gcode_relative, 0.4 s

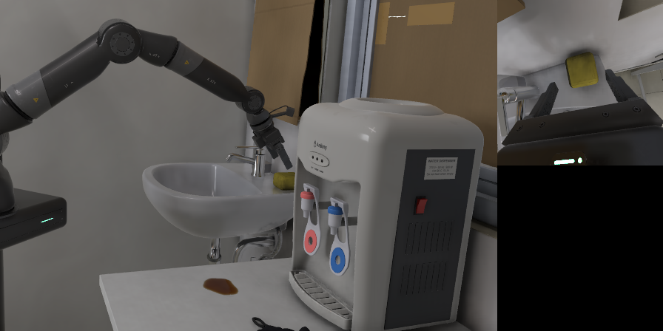R 636 591 940, 33 47 -82, 70 -70 -12, 92. Camera 1165 -965 1245, -37 91 -20, 92 39 7

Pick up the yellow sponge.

G91 G1 X15.0 Y25.9 Z-53.8 A0.3 B-0.6 C0.5 S89.0
